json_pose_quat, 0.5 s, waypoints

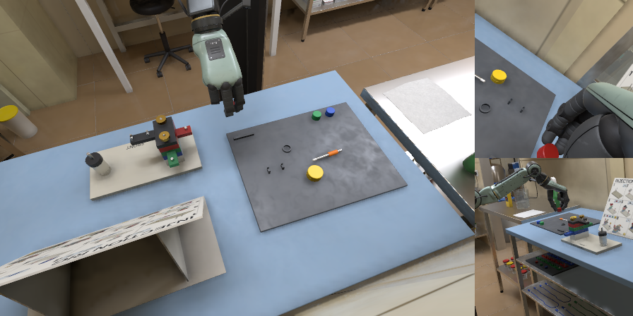R 511 121 153, 0 1 -100, 90 44 1, 18, tips 19 37 148, 31 74 149, 7 73 150, -13 51 68. Base. Camera 936 246 600, -51 -14 -85, -20 98 -4
{"arm": {"position": [0.511, 0.121, 0.153], "rotation": [0.003, -0.528, -0.849, -0.006], "gripper": 0.018, "thumb": [0.019, 0.037, 0.148], "index": [0.031, 0.074, 0.149], "middle": [0.007, 0.073, 0.150], "ring": [-0.013, 0.051, 0.068]}, "base": [0.000, 0.000, 0.000]}

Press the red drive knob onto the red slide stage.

{"arm": {"position": [0.561, 0.025, 0.161], "rotation": [0.003, -0.519, -0.855, -0.001], "gripper": 0.003, "thumb": [0.021, 0.046, 0.146], "index": [0.030, 0.069, 0.148], "middle": [0.008, 0.070, 0.148], "ring": [-0.013, 0.050, 0.068]}}
